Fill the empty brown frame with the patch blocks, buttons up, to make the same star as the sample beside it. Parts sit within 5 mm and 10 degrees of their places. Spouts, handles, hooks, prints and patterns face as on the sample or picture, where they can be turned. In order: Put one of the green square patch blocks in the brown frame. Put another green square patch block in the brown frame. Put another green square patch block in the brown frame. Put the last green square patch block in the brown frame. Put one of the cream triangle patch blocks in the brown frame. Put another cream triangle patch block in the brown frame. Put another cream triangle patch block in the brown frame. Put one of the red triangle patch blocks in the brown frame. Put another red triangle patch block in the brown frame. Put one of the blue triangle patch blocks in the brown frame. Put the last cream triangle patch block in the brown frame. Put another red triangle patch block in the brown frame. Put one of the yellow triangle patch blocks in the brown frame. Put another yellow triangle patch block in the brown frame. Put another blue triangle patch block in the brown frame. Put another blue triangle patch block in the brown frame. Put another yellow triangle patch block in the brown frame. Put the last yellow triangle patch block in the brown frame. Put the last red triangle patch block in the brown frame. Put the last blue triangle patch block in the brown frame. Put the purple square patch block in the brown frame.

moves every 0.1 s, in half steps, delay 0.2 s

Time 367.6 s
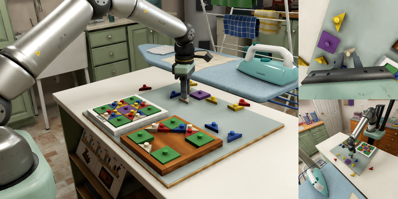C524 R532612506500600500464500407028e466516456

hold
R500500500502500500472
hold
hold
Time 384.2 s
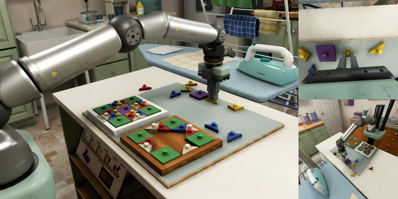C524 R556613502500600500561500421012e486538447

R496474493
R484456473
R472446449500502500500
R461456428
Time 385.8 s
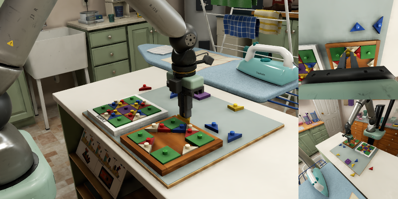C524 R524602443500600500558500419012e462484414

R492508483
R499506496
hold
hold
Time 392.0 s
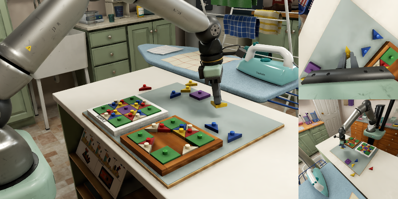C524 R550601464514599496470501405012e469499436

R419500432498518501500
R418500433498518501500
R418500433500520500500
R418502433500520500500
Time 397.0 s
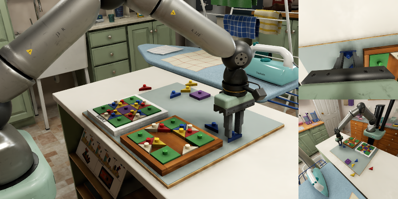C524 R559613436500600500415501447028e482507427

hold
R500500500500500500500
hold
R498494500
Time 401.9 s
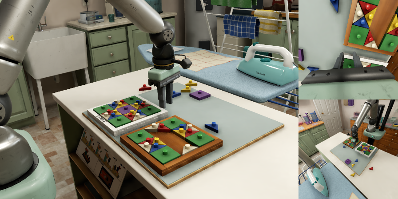C524 R513602476500600500442500418028e452489438

R518500606502482500500
R520502606502482500500
R518504606500482498500
R517514602500482498500
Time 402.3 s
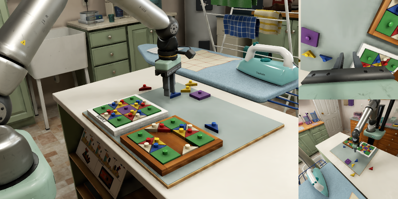C524 R517603500499600500454500411028e456500449

R516524591500484500500
R514526566502486500500
R508522541502488499500
R503510519
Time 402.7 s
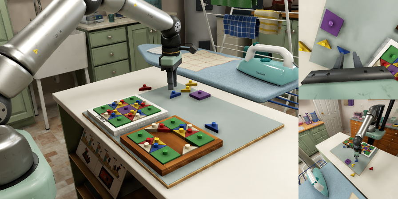C524 R520607519499600499466499406028e461516459

R502504507
hold
R500500498
hold
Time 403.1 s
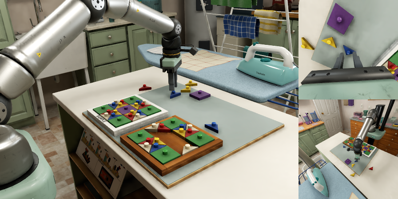C524 R521608522500600500468500405028e462519460

R500510498500498500500
R500522498
R500524500
R500516500
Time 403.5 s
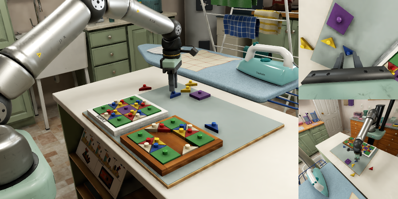C524 R521611521500600500469500405028e462519461

R500508500
hold
hold
R500500500500500500472
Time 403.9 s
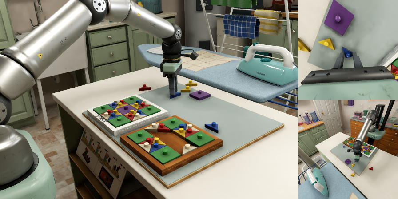C524 R521613521500600500469500405028e462520461

hold
hold
hold
R501494496500496500500
R501482490500490500500
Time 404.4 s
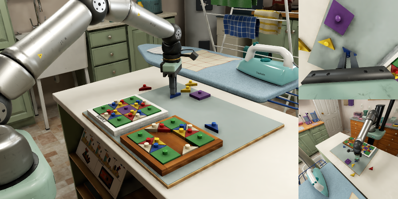C524 R521613521500600500469500405012e462520461

R502464469500480500500
R502448443500470500500
R501452424500464502500
R501470416500462502500
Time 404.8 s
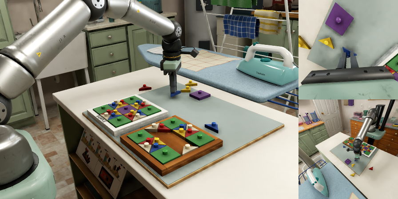C524 R521607516501600500480500402012e462512456

R504488412500462500500
R503496410500464500500
R503498410498464500500
R502500412498464500500
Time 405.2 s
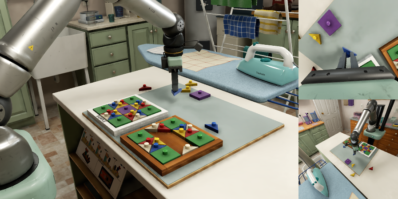C524 R522602497500600501509501400012e462499443

R502500412500462502500
R502500412500462502500
R505500410500464500500
R504500412500464500500
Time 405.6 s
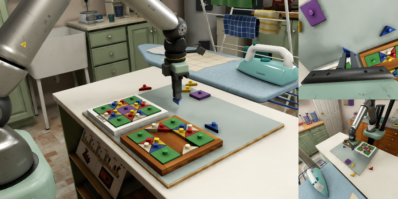C524 R523602477500600500537500407012e463491431

R503500410500462500500
R503500410498462500500
R502498412498464500500
R504500412500464500500
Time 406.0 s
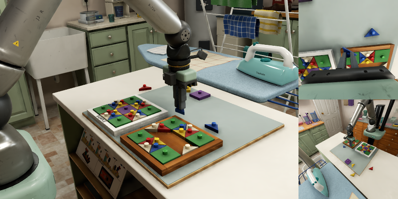C524 R523602457500600500562500422012e463486419

R505500410500462500500
R503500410500462502500
R502500420500464502500
R501504432500464500500
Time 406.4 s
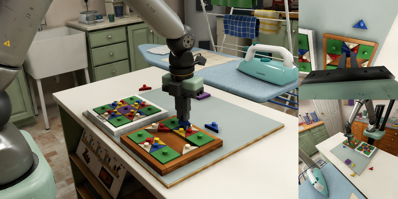C524 R524602438500600500582500442012e463482408

R502506451498470500500
R501508473498482500500
R501508490500492500500
hold
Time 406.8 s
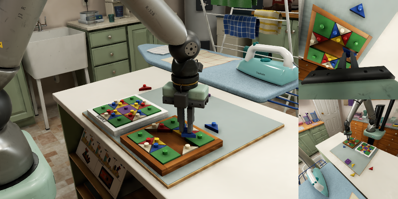C524 R525603424500600500593500464012e463482402

hold
hold
R500510502500498500500
R500522500
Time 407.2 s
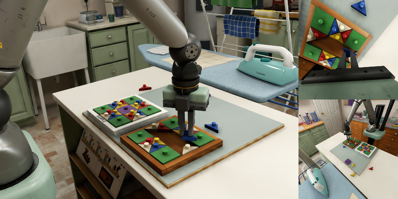C524 R524603424500600500594500466012e463482402

R504528499
R505526497
R505518497
R505510497500500500516
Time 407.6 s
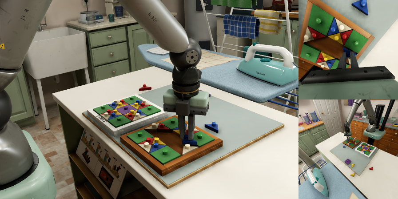C524 R525608424500600500594500467012e467484402

hold
hold
R500500500
R500500502
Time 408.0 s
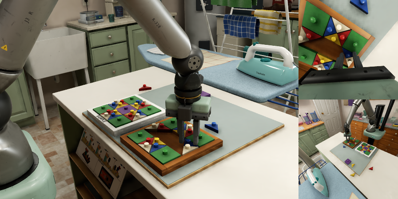C524 R526610423500600500594500467028e468485402

R500492506500502498500
R502482517500508498500
R505476547502514499500
R507480578502518499500
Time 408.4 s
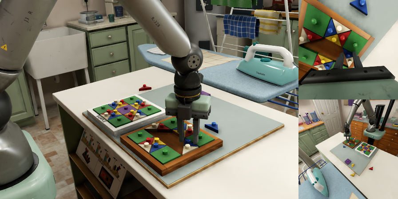C524 R526608425501600500593500464028e467484403

R508488597502520499500
R510496604503522497500
R512500606503522497500
R510502606502522499500
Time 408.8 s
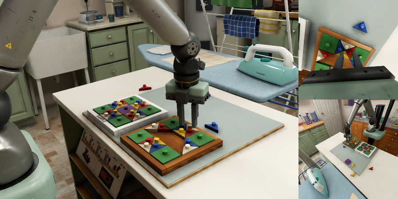C524 R528605445502600502587499450028e466486413

R510500606503522497500
R512500606503522497500
R510500606503522497500
R510500606503520497500
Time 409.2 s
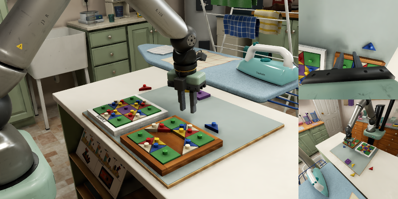C524 R530605469505600503577498436028e468492426

R510500606503520497500
R512500606503522497500
R512500606505522497500
R510500606505520497500
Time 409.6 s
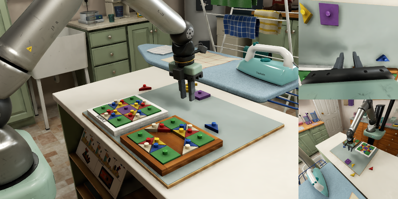C524 R532605492507600504565498424028e468501439

R510502606503520497500
R510502606503522497500
R511506602503522497500
R511510592503520497500
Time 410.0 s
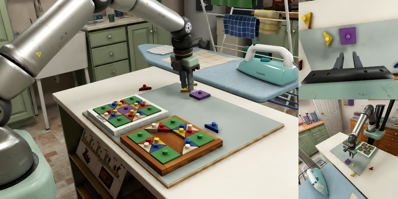C524 R534605516510599505552499414028e469516453

R509512568503518497500
R506512541503514497500
R503506519502508499500
R500502506
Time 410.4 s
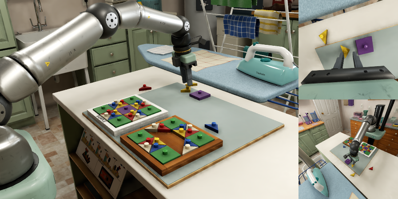C524 R536608531513599505539499408028e470533462

hold
hold
R502510500502498499500
R502520499
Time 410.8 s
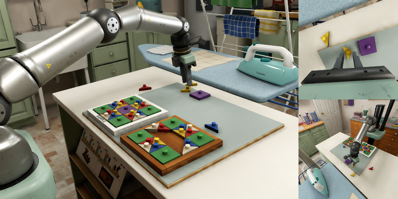C524 R536608532513599505538500408028e470534462

R502522499
R500518500
R500510500
R500504500
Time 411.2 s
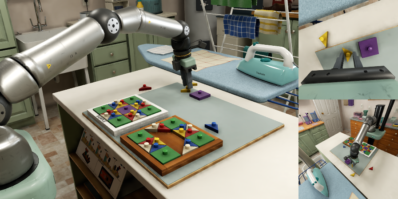C524 R536612532513599506539500408028e470534462

hold
R500500500500500500472
hold
hold
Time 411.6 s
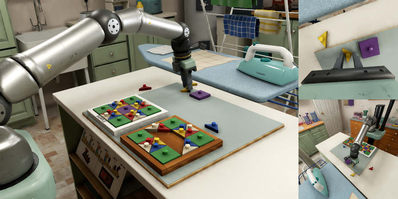C524 R536613532513599506539500408016e470535462

hold
R500498500
R500486498
R498472491
R494456467
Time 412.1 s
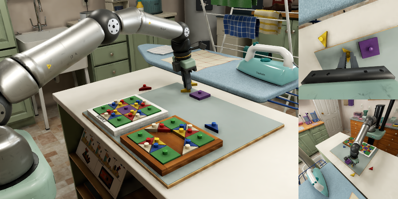C524 R536612532513599506539500408012e470534462

R490448442
R486458418500502500500
R484480403
R483492398
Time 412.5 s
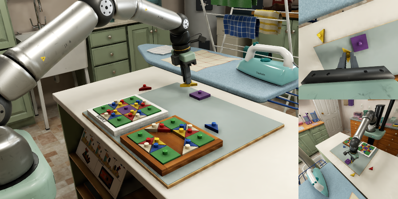C524 R534602520514599506538501408012e466516455

R483498397
R483500398498502501500
R483500398
R483500398
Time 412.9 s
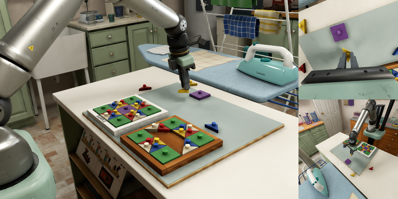C524 R531601497514599506537501407012e463499443

R483500398
R483500398500502502500
R483500398
R485500399
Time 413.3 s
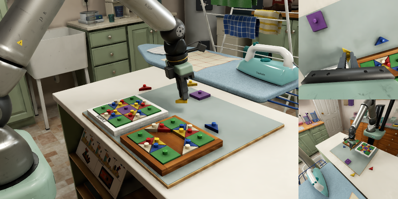C524 R527601475513599506537501407012e459489431

R483500398498502500500
R483500398
R483500398
R485500399500502502500
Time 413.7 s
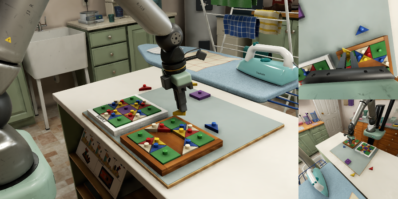C524 R523601452514599505536500407012e456482419

R484502401
R487502414
R488504433
R492508459
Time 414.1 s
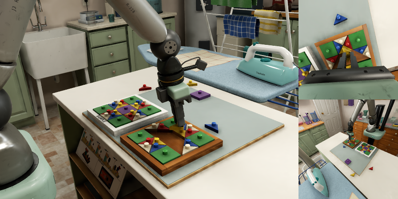C524 R520601430513599505535500406012e453477409

R497508481
R500506494
R500502498500502500500
hold
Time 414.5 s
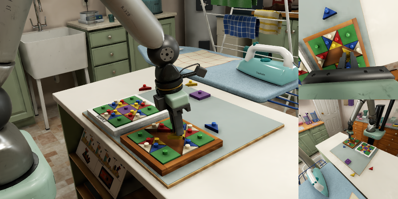C524 R519603425513599505535500406012e454477406

hold
R501512502
R501524502
R502528500
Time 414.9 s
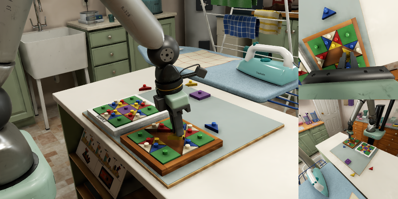C524 R519604425513599505534500406012e454477407

R502524499
R502518499
R502512500500502500516
hold
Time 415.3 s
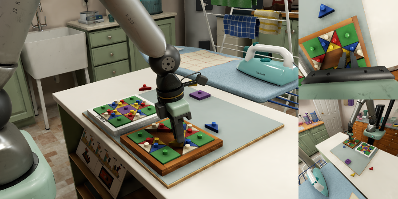C524 R520609425513599505534500406012e458480408

hold
R500500498
R500498498
R500490500
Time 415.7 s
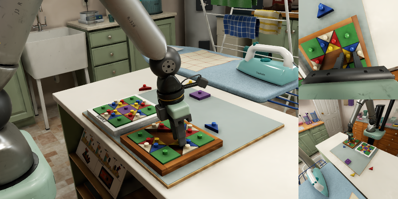C524 R520610425513599505533500406028e459480408

R500482502
R501478502
R502480507500498498500
R506488533501498494500
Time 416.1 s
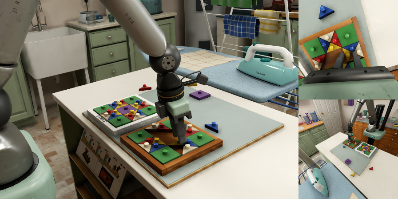C524 R520606425513599505533500406028e456479407

R511496561502498492500
R515500586504496493500
R517500602504496491500
R517500610504498491500
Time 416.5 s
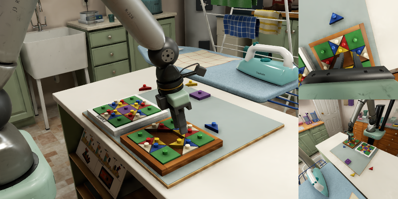C524 R522605437518598507536500407028e456479412

R519498610504498491500
R520498608504496491500
R520500608504496491500
R520500608505498489500
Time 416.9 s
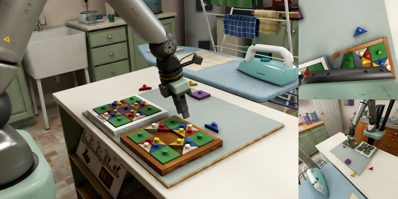C524 R526605461524596511538501407028e456484424

R520500608505498489500
R517498610504496491500
R520498608504496491500
R520498608504496491500
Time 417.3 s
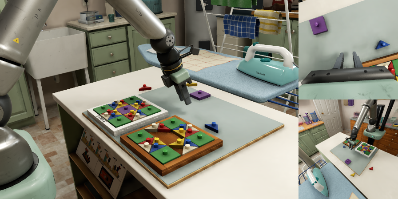C524 R530605486531594514540501408028e456491438

R518500608504496491500
R520500608505496489500
R518498608505498489500
R518498608504498491500
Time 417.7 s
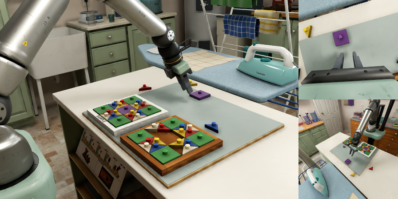C524 R535604510537591518542501409028e455501451

R519500610504496491500
R520500608505496489500
R520502606505496489500
R519512604504496491500
